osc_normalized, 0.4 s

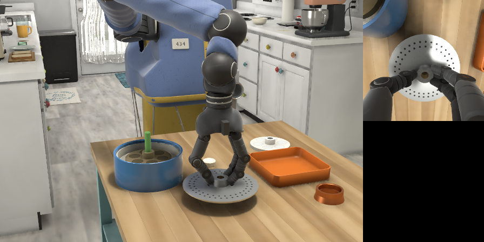R 972 -175 60, -1 2 -100, 0 100 2, 27, tips 0 -24 176, 15 25 177, -15 25 178. Camera 1964 -529 538, -92 24 -31, 26 97 -1

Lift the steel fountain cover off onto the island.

[-0.005, 0.000, -0.144, 0.000, 0.000, -0.001, 0.84, 0.000, 0.000, 0.000, 0.000, 0.000, 0.000, 0.000, 0.000, 0.000]
